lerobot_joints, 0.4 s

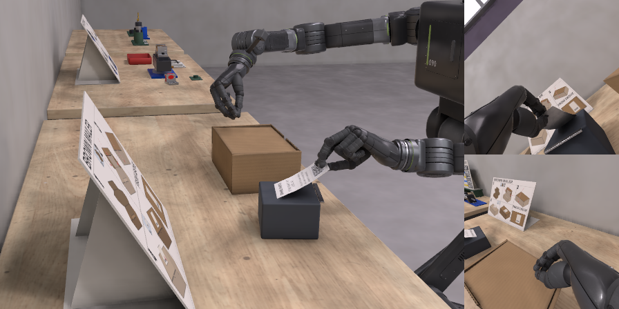R joints 83 23 -79 65 91 -45 33, 639 -7 143, -14 54 -83, 97 26 0, 0, tips 15 42 124, 24 51 125, 6 50 125, -10 42 60, -22 40 55. L joints 4 58 -13 105 -62 -17 112, 557 387 133, 87 -1 -49, -49 11 -86, 0, tips 15 -41 123, 22 -51 125, 5 -51 124, -10 -41 57, -21 -41 52. Torso joints 303. Base. Camera 979 1391 495, -22 -93 -31, -97 23 1
{"right_j1.pos": 82.6, "right_j2.pos": 23.2, "right_j3.pos": -78.9, "right_j4.pos": 64.8, "right_j5.pos": 90.6, "right_j6.pos": -45.5, "right_j7.pos": 32.7, "right_grip.pos": 0, "right_thumb_x.pos": 15.4, "right_thumb_y.pos": 42.4, "right_thumb_z.pos": 124.0, "right_index_x.pos": 24.4, "right_index_y.pos": 50.6, "right_index_z.pos": 125.1, "right_middle_x.pos": 5.9, "right_middle_y.pos": 50.2, "right_middle_z.pos": 124.9, "right_ring_x.pos": -10.0, "right_ring_y.pos": 41.6, "right_ring_z.pos": 60.2, "right_little_x.pos": -21.7, "right_little_y.pos": 40.0, "right_little_z.pos": 54.7, "left_j1.pos": 3.9, "left_j2.pos": 58.1, "left_j3.pos": -12.6, "left_j4.pos": 104.9, "left_j5.pos": -61.6, "left_j6.pos": -16.6, "left_j7.pos": 112.1, "left_grip.pos": 0, "left_thumb_x.pos": 14.5, "left_thumb_y.pos": -41.0, "left_thumb_z.pos": 122.6, "left_index_x.pos": 21.7, "left_index_y.pos": -50.6, "left_index_z.pos": 125.5, "left_middle_x.pos": 5.5, "left_middle_y.pos": -51.3, "left_middle_z.pos": 124.0, "left_ring_x.pos": -9.7, "left_ring_y.pos": -41.1, "left_ring_z.pos": 57.0, "left_little_x.pos": -21.5, "left_little_y.pos": -40.6, "left_little_z.pos": 52.1, "t1.pos": 302.5, "forward.pos": 0.0, "left.pos": 0.0, "turn_left.pos": 0.0}

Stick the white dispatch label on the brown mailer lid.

{"right_j1.pos": 82.5, "right_j2.pos": 23.2, "right_j3.pos": -79.0, "right_j4.pos": 64.8, "right_j5.pos": 90.5, "right_j6.pos": -45.4, "right_j7.pos": 32.6, "right_grip.pos": 0, "right_thumb_x.pos": 15.3, "right_thumb_y.pos": 45.2, "right_thumb_z.pos": 122.9, "right_index_x.pos": 23.2, "right_index_y.pos": 48.7, "right_index_z.pos": 124.5, "right_middle_x.pos": 5.8, "right_middle_y.pos": 49.1, "right_middle_z.pos": 124.3, "right_ring_x.pos": -10.1, "right_ring_y.pos": 41.7, "right_ring_z.pos": 60.2, "right_little_x.pos": -21.3, "right_little_y.pos": 40.0, "right_little_z.pos": 54.7, "left_j1.pos": 10.8, "left_j2.pos": 70.2, "left_j3.pos": -19.0, "left_j4.pos": 110.6, "left_j5.pos": -44.7, "left_j6.pos": -22.9, "left_j7.pos": 106.6, "left_grip.pos": 0, "left_thumb_x.pos": 17.2, "left_thumb_y.pos": -59.7, "left_thumb_z.pos": 114.1, "left_index_x.pos": 20.2, "left_index_y.pos": -38.3, "left_index_z.pos": 119.5, "left_middle_x.pos": 5.0, "left_middle_y.pos": -42.3, "left_middle_z.pos": 119.6, "left_ring_x.pos": -10.2, "left_ring_y.pos": -41.9, "left_ring_z.pos": 55.9, "left_little_x.pos": -21.6, "left_little_y.pos": -41.8, "left_little_z.pos": 51.0, "t1.pos": 303.4, "forward.pos": 0.0, "left.pos": -0.1, "turn_left.pos": 0.0}
